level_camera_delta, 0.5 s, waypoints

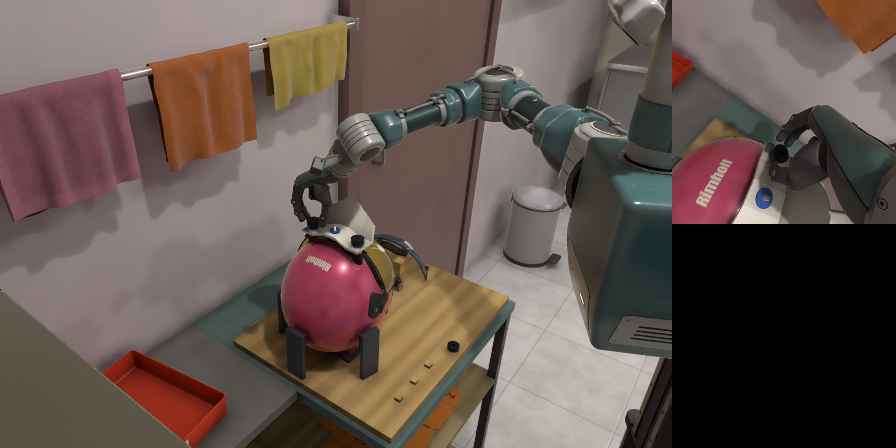R -48 552 990, -1 100 -1, -79 0 62, 33, tips 15 23 125, 23 71 125, 7 71 125, -10 40 66, -21 39 60. Base. Camera 1639, 0 50 87, 100 0 0

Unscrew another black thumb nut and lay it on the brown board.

R498500499500575500499t500500500i500500500m500501500r500500500l500500500 B500500500
